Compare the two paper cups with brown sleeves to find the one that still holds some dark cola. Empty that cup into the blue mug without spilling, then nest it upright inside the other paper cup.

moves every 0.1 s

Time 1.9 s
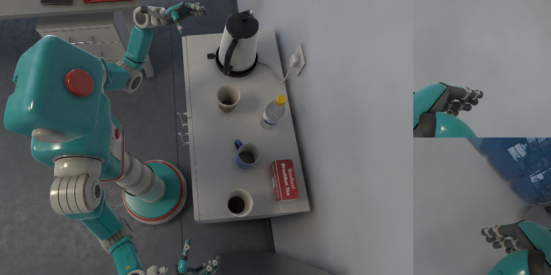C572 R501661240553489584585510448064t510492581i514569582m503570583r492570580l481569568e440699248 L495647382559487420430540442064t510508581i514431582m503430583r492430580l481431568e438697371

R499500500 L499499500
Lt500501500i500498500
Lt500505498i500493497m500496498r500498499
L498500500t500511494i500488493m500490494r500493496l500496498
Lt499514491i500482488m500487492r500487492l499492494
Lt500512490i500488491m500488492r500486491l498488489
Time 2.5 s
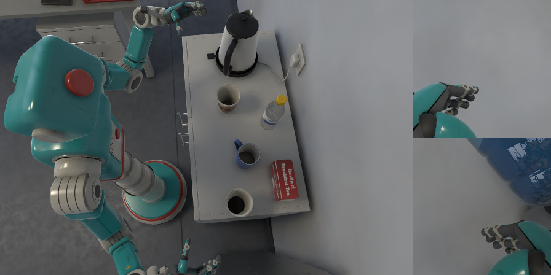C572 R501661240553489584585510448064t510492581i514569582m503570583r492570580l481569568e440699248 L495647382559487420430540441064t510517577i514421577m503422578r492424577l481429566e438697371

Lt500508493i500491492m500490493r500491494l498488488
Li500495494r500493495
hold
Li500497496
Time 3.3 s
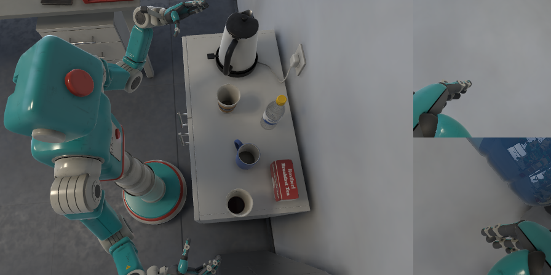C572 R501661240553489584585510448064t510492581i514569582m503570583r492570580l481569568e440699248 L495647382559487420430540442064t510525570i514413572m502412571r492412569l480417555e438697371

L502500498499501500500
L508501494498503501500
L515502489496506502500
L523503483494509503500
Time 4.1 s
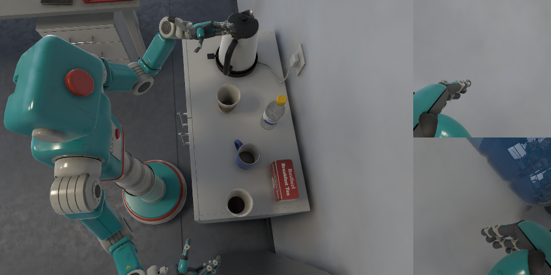C572 R501661240553489584585510448064t510492581i514569582m503570583r492570580l481569568e440699248 L513649365538481409413527458064t510525570i514412571m503412571r492412569l480417555e449695367

R498499500 L538501435499520509500
L534501425503521510500i500499498
L528503418508521510500e532482483
L520506414512520510500e530479484
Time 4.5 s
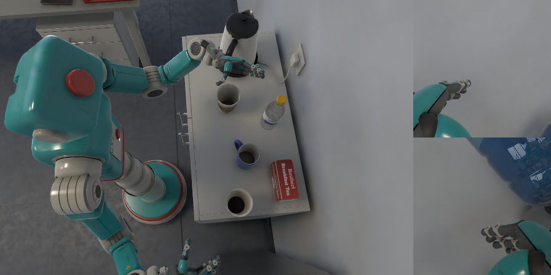C572 R501661240553489584585510448064t510492581i514569582m503570583r492570580l481569568e439699248 L527650334511489401402514487064t510525570i513412571m503412571r492412569l480417555e462689360

L512509414516518509500e528477484
L505514419521516507500e526474483
L499520427524513505500e523473484
L496524437525510503500e519474484
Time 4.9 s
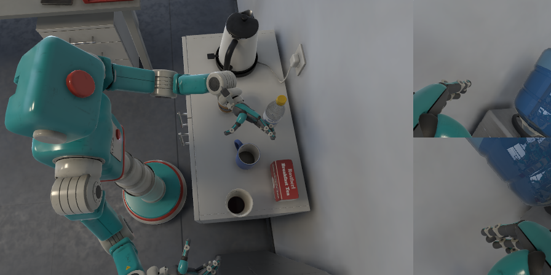C572 R501661239553489584585510448064t510492581i514569582m503570583r492570580l481569568e439699248 L529657299487517402401503514064t510525570i513412571m503412571r492412569l480417555e473679353

L496527450526507501500e516475485
L497528463527504499500e513475486
L498527474525502497500e510477487
L500524484523500496500e508479489
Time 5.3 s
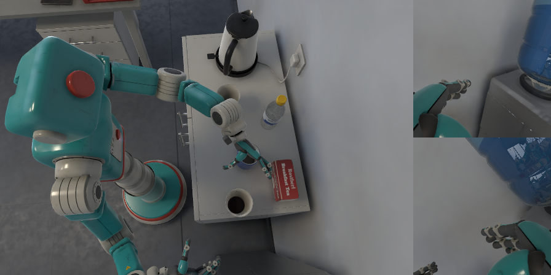C572 R501661239553489584585510448064t510492581i514569582m503570583r492570580l481569568e439699248 L528670281481552417402497521064t510525570i513412571m503412571r492412569l480417555e478669348

L502520492520499495500e506483490
L503516497516499495500e504487491
L502511500512499496500e503490493
L501506501508499497500e502493495
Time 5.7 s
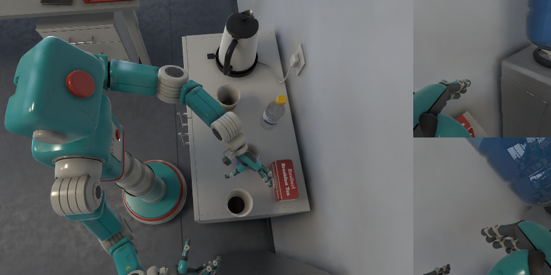C572 R501661239553489584585510448064t510492581i514569582m503570583r492570580l481569568e439699248 L530678279486572432402499519064t510525570i513411571m503412571r492412569l480417555e480663345

L500502502
hold
hold
hold
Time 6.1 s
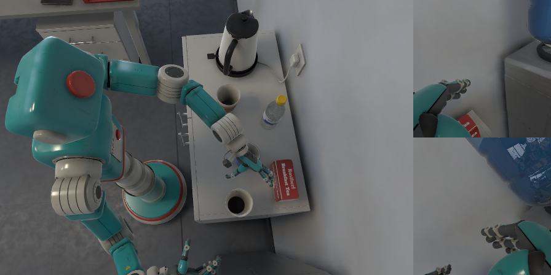C572 R501661239553489584585510448064t510492581i514569582m503570583r492570580l481569568e439700248 L531679279488574434402500519064t510525570i513411570m503412571r492412569l480417555e480662344

hold
L497499501
L496499502
L496499502
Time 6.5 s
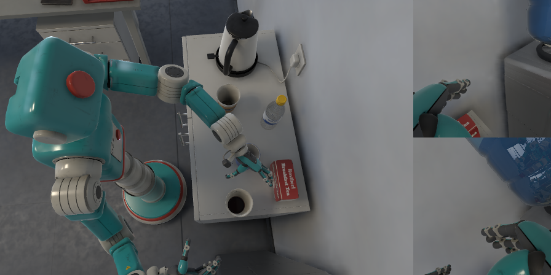C572 R501661239553489584585510448064t510492581i514569582m503570583r492570580l481569568e439700248 L531679279488574434402500519064t510525570i513411570m503412571r492412569l480417555e480663345

L496499502
hold
hold
L498499501
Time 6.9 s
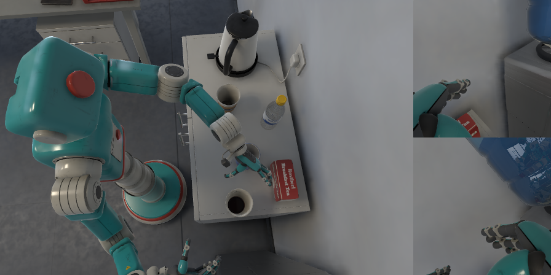C572 R501661239553489584585510448064t510492581i514569582m503570583r492570580l481569568e439700248 L530679280488574434402500519064t510525570i513411570m503412571r492412569l480417555e480663345

hold
hold
hold
R499501501 L498501501
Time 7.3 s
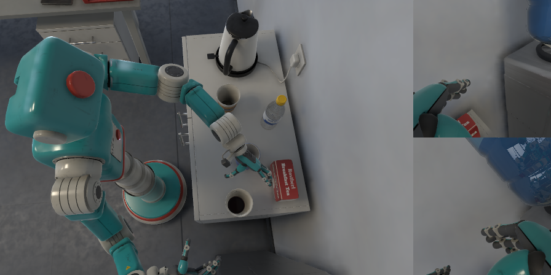C572 R501661239553489584585510448064t510492581i514569582m503570583r492570580l481569568e439700248 L530679279487574434402500519064t510525570i513411570m503412571r492412569l480417555e480663345

R499506501e494504495 L498506501e499511495
R499513501e490510491 L498513501e499522493
R498519501e490516491 L498519501e499528494
R498524501e491519494 L498524501e499530494
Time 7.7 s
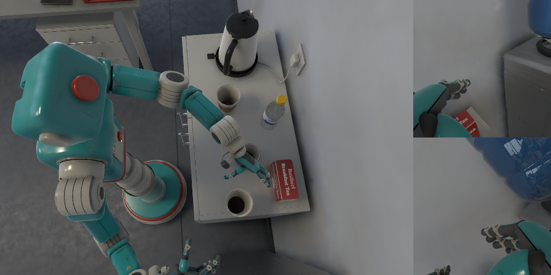C572 R501667239553489584585510448064t510492581i514569582m503570583r492570580l481569568e436704246 L530684279487574434402500519064t510525570i513411570m503412571r492412569l480417555e480671344

R499525501e492520496 L498526502e498530494
R499521501e496518496 L498521502e500526495
R499519501e498518496 L498519501500500500500e501523496
R498519501e498519496 L498519501e501523496
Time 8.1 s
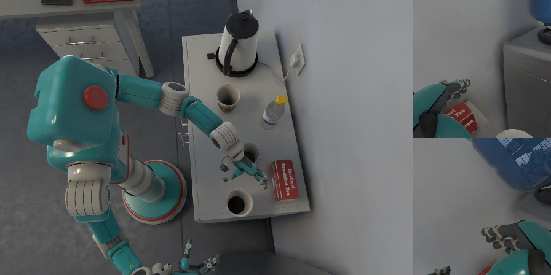C572 R501677239553489584585510448064t510492581i514569582m503570583r492570580l481569568e433712245 L530694280487574434402500519064t510525570i513411570m503412571r492412569l480417555e479683342

R498521501e498519496 L498521501e500525496
R499520501e498519496 L498520501e500524496
R499519501e499518496 L498518501e501523496
R498519501e499519497 L498519501e500524496
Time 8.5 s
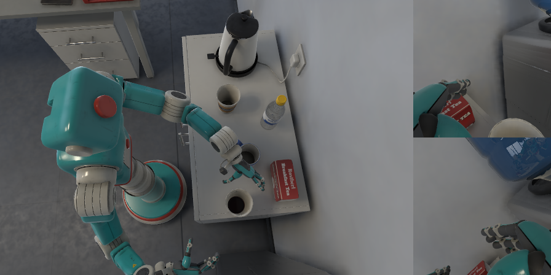C572 R501686239553489584585510448064t510492581i514569582m503570583r492570580l481569568e431720243 L530703279487574434402500519064t510525570i513411570m503412571r492412569l480417555e479694342

R498519501e499519497 L498520501e500524496
R499519501e499518496 L498519501e500524495
R499515501e499517494 L499515501e501522495
R498509501e500513493 L498509501e501517495
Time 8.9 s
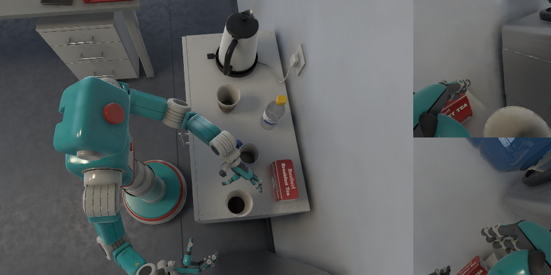C572 R501694239553489584585510448064t510492581i514569582m503570583r492570580l481569568e430728242 L530711279487574434402500519064t510525570i513411570m503412571r492412569l480417555e479704340

Re500505495 L498502501e500508495
hold
hold
hold
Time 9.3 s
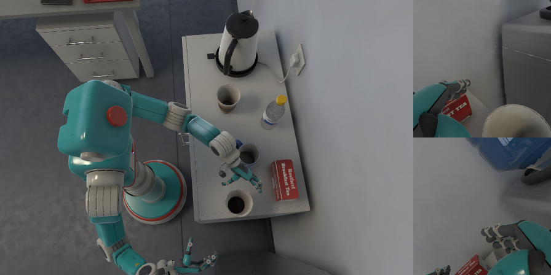C572 R501695239553489584585510448064t510492581i514569582m503570583r492570580l481569568e429729241 L530712279487574434402500519064t510525570i513411570m503412571r492412569l480417555e479707339

hold
hold
hold
hold
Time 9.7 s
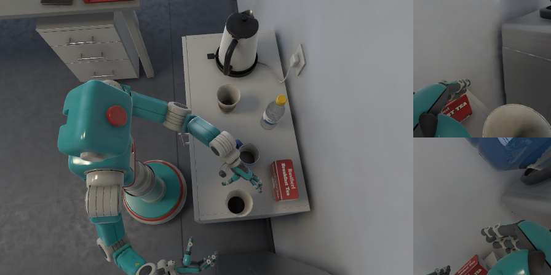C572 R501695239553489584585510448064t510492581i514569582m503570583r492570580l481569568e430729241 L530712279487574434402500519064t510525570i513411570m503412571r492412569l480417555e479707339

hold
hold
hold
hold
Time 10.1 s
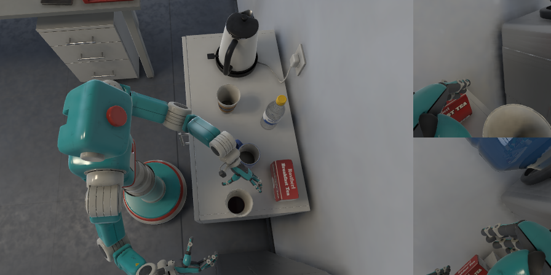C572 R501695239553489584585510448064t510492581i514569582m503570583r492570580l481569568e429729241 L530712279487574434402500519064t510525570i513411570m503412571r492412569l480417555e479707339

hold
hold
hold
hold
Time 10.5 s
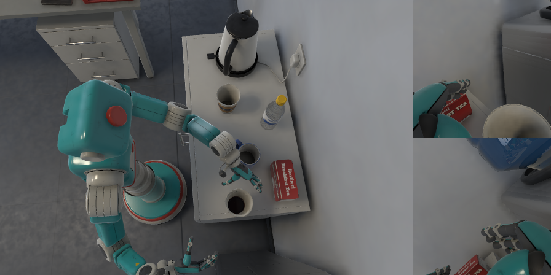C572 R501695239553489584585510448064t510492581i514569582m503570583r492570580l481569568e429729241 L530712279487574434402500519064t510525570i513411570m503412571r492412569l480417555e479707339

hold
hold
hold
hold
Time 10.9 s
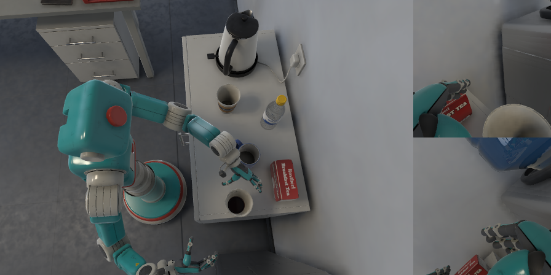C572 R501695239553489584585510448064t510492581i514569582m503570583r492570580l481569568e429729241 L530712279487574434402500519064t510525570i513411570m503412571r492412569l480417555e479707339

hold
hold
hold
hold
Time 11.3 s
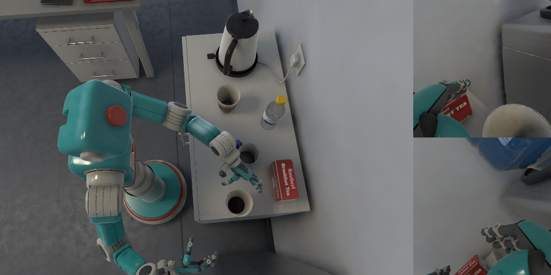C572 R501695239553489584585510448064t510492581i514569582m503570583r492570580l481569568e429729241 L530712279487574434402500519064t510525570i513411570m503412571r492412569l480417555e479707339

hold
hold
hold
hold
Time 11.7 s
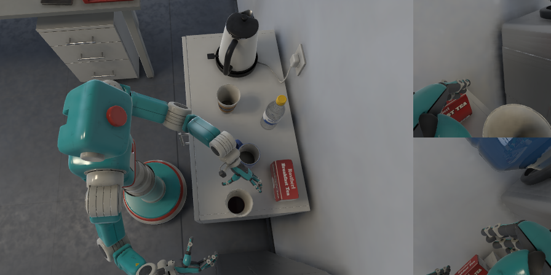C572 R501695239553489584585510448064t510492581i514569582m503570583r492570580l481569568e429729241 L530712279487574434402500519064t510525570i513411570m503412571r492412569l480417555e479707339

hold
hold
hold
hold
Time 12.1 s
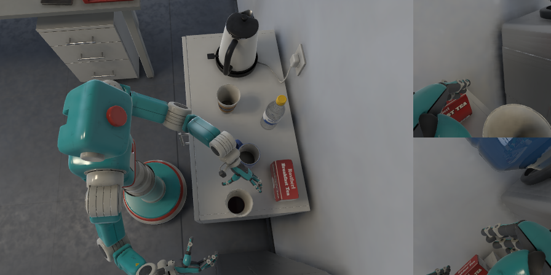C572 R501695239553489584585510448064t510492581i514569582m503570583r492570580l481569568e429729241 L530712279487574434402500519064t510525570i513411570m503412571r492412569l480417555e479707339

hold
hold
hold
hold
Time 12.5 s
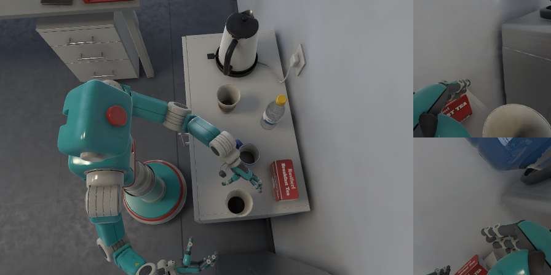C572 R501695239553489584585510448064t510492581i514569582m503570583r492570580l481569568e429729241 L530712279487574434402500519064t510525570i513411570m503412571r492412569l480417555e479707339

hold
hold
hold
hold
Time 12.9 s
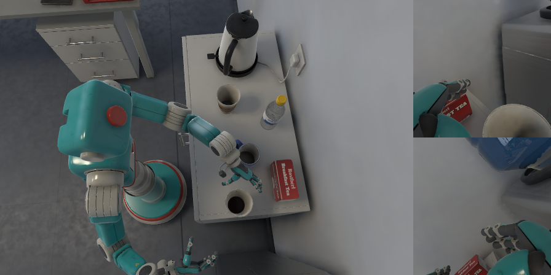C572 R501695239553489584585510448064t510492581i514569582m503570583r492570580l481569568e429729241 L530712279487574434402500519064t510525570i513411570m503412571r492412569l480417555e479707339

hold
hold
hold
hold
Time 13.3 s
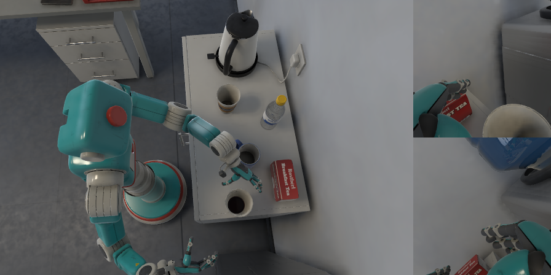C572 R501695239553489584585510448064t510492581i514569582m503570583r492570580l481569568e429729241 L530712279487574434402500519064t510525570i513411570m503412571r492412569l480417555e479707339

hold
hold
hold
hold
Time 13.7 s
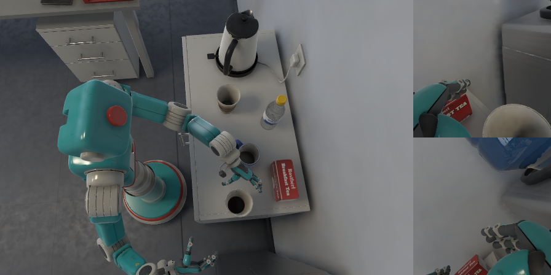C572 R501695239553489584585510448064t510492581i514569582m503570583r492570580l481569568e429729241 L530712279487574434402500519064t510525570i513411570m503412571r492412569l480417555e479707339

hold
hold
hold
hold
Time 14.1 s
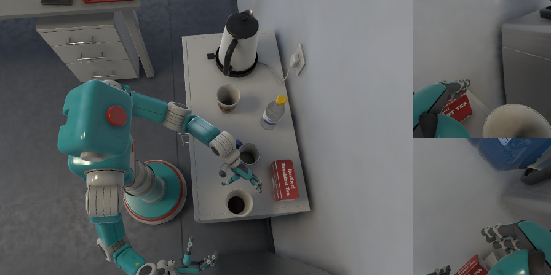C572 R501695239553489584585510448064t510492581i514569582m503570583r492570580l481569568e429729241 L530712279487574434402500519064t510525570i513411570m503412571r492412569l480417555e479707339

hold
hold
hold
hold
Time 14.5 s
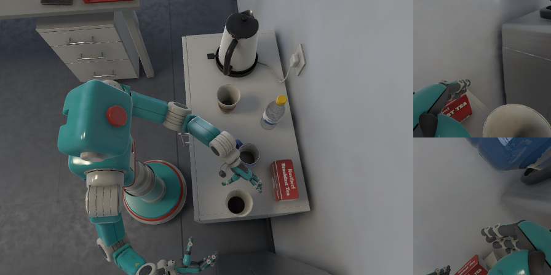C572 R501695239553489584585510448064t510492581i514569582m503570583r492570580l481569568e429729241 L530712279487574434402500519064t510525570i513411570m503412571r492412569l480417555e479707339

hold
hold
hold
hold
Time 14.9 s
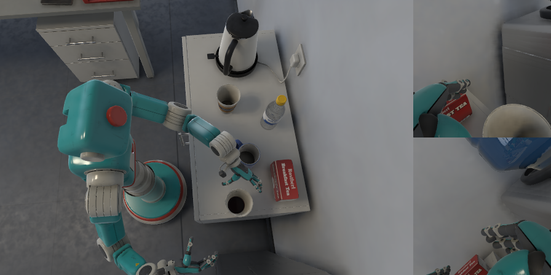C572 R501695239553489584585510448064t510492581i514569582m503570583r492570580l481569568e429729241 L530712279487574434402500519064t510525570i513411570m503412571r492412569l480417555e479707339

hold
hold
hold
hold
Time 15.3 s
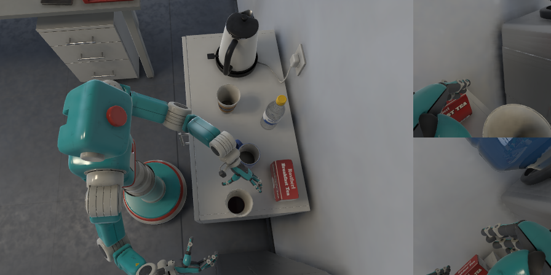C572 R501695239553489584585510448064t510492581i514569582m503570583r492570580l481569568e429729241 L530712279487574434402500519064t510525570i513411570m503412571r492412569l480417555e479707339

hold
hold
hold
hold
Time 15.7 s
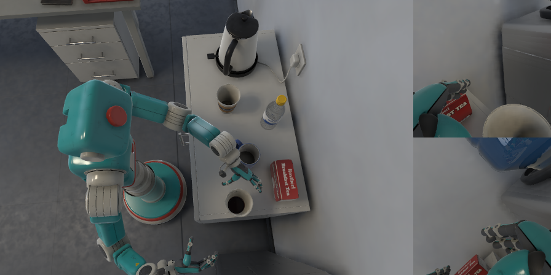C572 R501695239553489584585510448064t510492581i514569582m503570583r492570580l481569568e429729241 L530712279487574434402500519064t510525570i513411570m503412571r492412569l480417555e479707339

hold
hold
hold
hold
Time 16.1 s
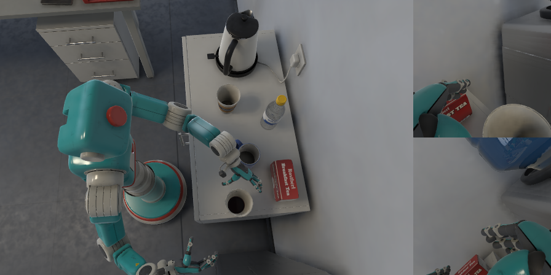C572 R501695239553489584585510448064t510492581i514569582m503570583r492570580l481569568e429729241 L530712279487574434402500519064t510525570i513411570m503412571r492412569l480417555e479707339

hold
hold
hold
hold
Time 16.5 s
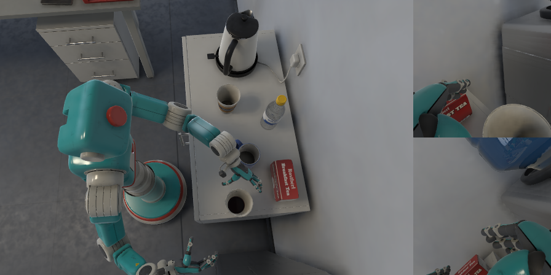C572 R501695239553489584585510448064t510492581i514569582m503570583r492570580l481569568e429729241 L530712279487574434402500519064t510525570i513411570m503412571r492412569l480417555e479707339

hold
hold
hold
hold
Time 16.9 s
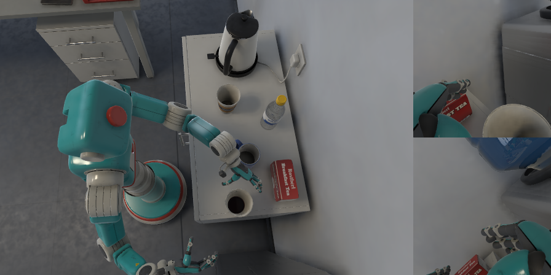C572 R501695239553489584585510448064t510492581i514569582m503570583r492570580l481569568e429729241 L530712279487574434402500519064t510525570i513411570m503412571r492412569l480417555e479707339

hold
hold
hold
hold
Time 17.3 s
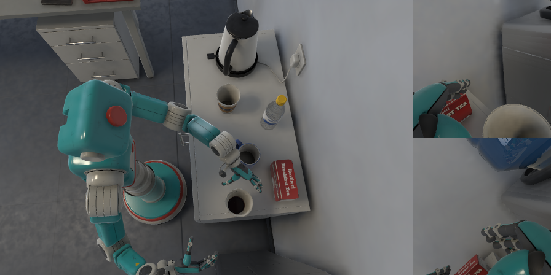C572 R501695239553489584585510448064t510492581i514569582m503570583r492570580l481569568e429729241 L530712279487574434402500519064t510525570i513411570m503412571r492412569l480417555e479707339

hold
hold
hold
hold
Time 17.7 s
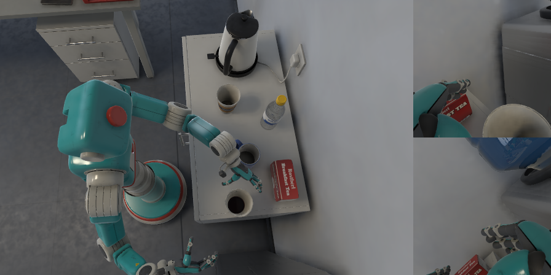C572 R501695239553489584585510448064t510492581i514569582m503570583r492570580l481569568e429729241 L530712279487574434402500519064t510525570i513411570m503412571r492412569l480417555e479707339

hold
hold
hold
hold
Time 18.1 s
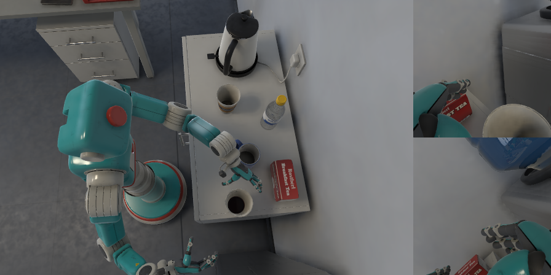C572 R501695239553489584585510448064t510492581i514569582m503570583r492570580l481569568e429729241 L530712279487574434402500519064t510525570i513411570m503412571r492412569l480417555e479707339

hold
hold
hold
hold
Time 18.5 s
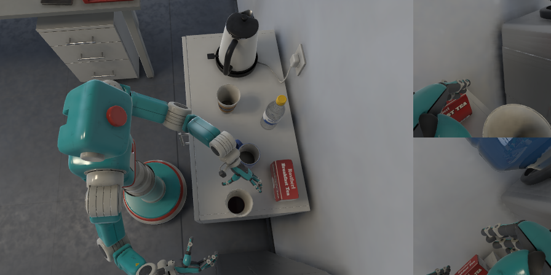C572 R501695239553489584585510448064t510492581i514569582m503570583r492570580l481569568e429729241 L530712279487574434402500519064t510525570i513411570m503412571r492412569l480417555e479707339

hold
hold
hold
hold
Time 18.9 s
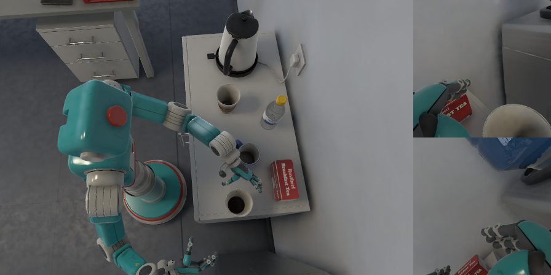C572 R501695239553489584585510448064t510492581i514569582m503570583r492570580l481569568e429729241 L530712279487574434402500519064t510525570i513411570m503412571r492412569l480417555e479707339

hold
hold
hold
hold
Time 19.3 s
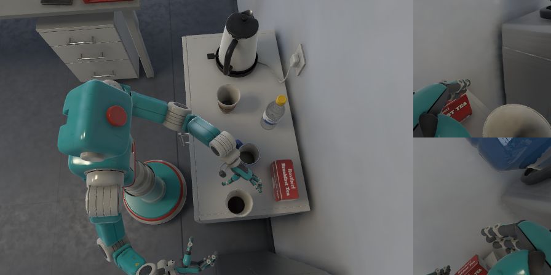C572 R501695239553489584585510448064t510492581i514569582m503570583r492570580l481569568e429729241 L530712279487574434402500519064t510525570i513411570m503412571r492412569l480417555e479707339

hold
hold
hold
hold
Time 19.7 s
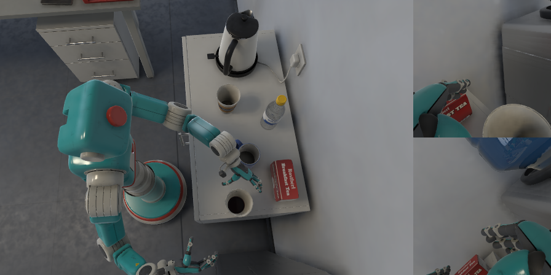C572 R501695239553489584585510448064t510492581i514569582m503570583r492570580l481569568e429729241 L530712279487574434402500519064t510525570i513411570m503412571r492412569l480417555e479707339

hold
hold
hold
hold
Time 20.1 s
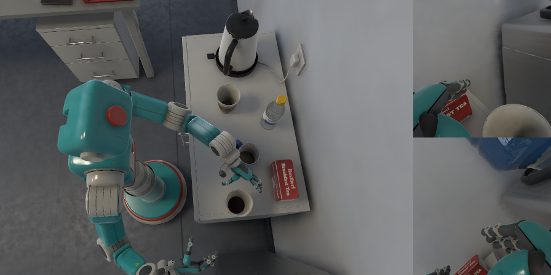C572 R501695239553489584585510448064t510492581i514569582m503570583r492570580l481569568e429729241 L530712279487574434402500519064t510525570i513411570m503412571r492412569l480417555e479707339

hold
hold
hold
hold
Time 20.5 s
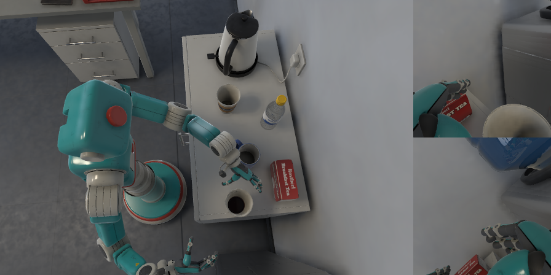C572 R501695239553489584585510448064t510492581i514569582m503570583r492570580l481569568e429729241 L530712279487574434402500519064t510525570i513411570m503412571r492412569l480417555e479707339

hold
hold
hold
hold
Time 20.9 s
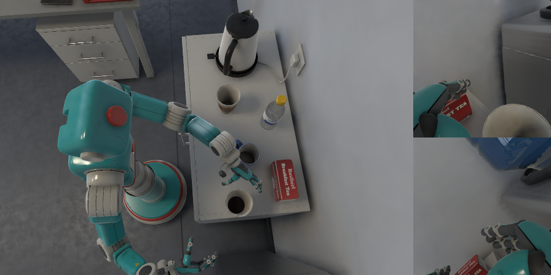C572 R501695239553489584585510448064t510492581i514569582m503570583r492570580l481569568e429729241 L530712279487574434402500519064t510525570i513411570m503412571r492412569l480417555e479707339

hold
hold
hold
hold
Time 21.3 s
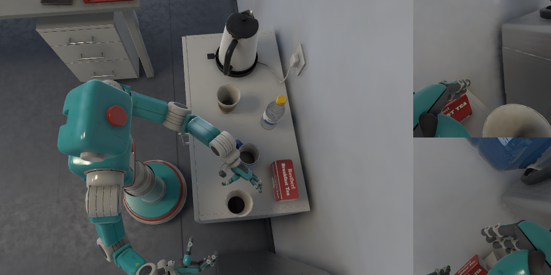C572 R501695239553489584585510448064t510492581i514569582m503570583r492570580l481569568e429729241 L530712279487574434402500519064t510525570i513411570m503412571r492412569l480417555e479707339

hold
hold
hold
hold
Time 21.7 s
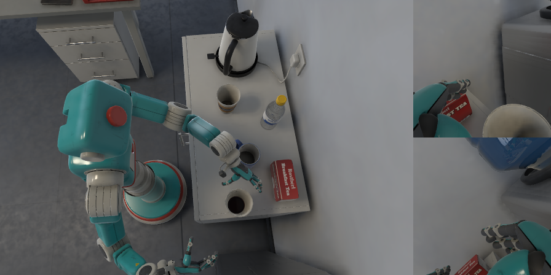C572 R501695239553489584585510448064t510492581i514569582m503570583r492570580l481569568e429729241 L530712279487574434402500519064t510525570i513411570m503412571r492412569l480417555e479707339

L498502499503500500500
L498505496507500500500e503491495
L497510491511501500500e505486492
L497514487514501500500e505483486
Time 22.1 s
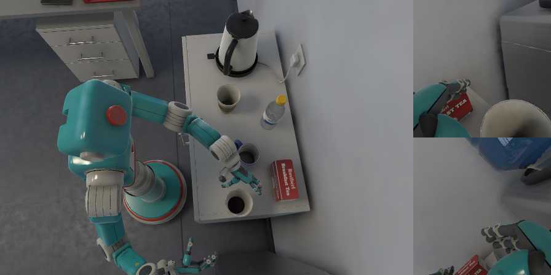C572 R501695239553489584585510448064t510492581i514569582m503570583r492570580l481569568e429729241 L530715277487580442402498519064t510525570i513411570m503412571r492412569l480417555e480704338

L496519486513500500500e504485484
L496522486510500500500e501488484
L497521490506500500500e499493487
L497517493e498497490
